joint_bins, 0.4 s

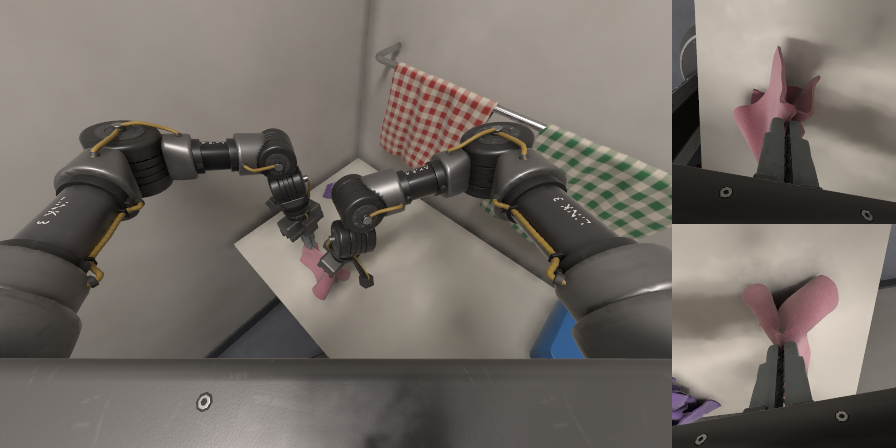R joints 78 4 -106 111 -71 -29 145, 407 4 146, 18 18 -97, -74 67 -2, 4. L joints 79 16 -100 90 -70 3 31, 467 72 147, -19 -17 -97, 74 -67 -2, 3. Torso joints 855. Base. Head 0 56. Camera 121 0 758, 56 0 -83, 0 -100 0

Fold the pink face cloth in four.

130 128 126 131 130 128 131 3 130 128 125 130 130 129 131 3 129 128 128 128 128 128
